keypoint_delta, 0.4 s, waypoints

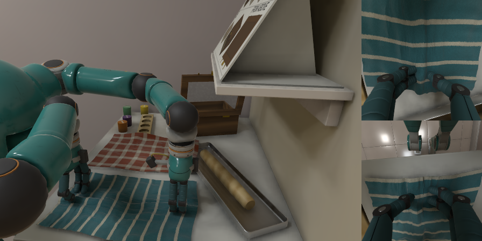R -270 432 546, 1 100 0, 12 0 99, 22, tips 0 -20 146, 12 20 146, -12 18 146. L 5 432 514, -1 100 -1, 13 1 99, 17, tips 0 18 145, 12 -16 147, -12 -16 147. Base. Camera 1269, 1 37 93, 100 -2 0

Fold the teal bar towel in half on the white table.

R500503499503500520497500478t500507500i500496500m500494500 L501503500497499487500499512t500494500i500508500m500508500 B500500500
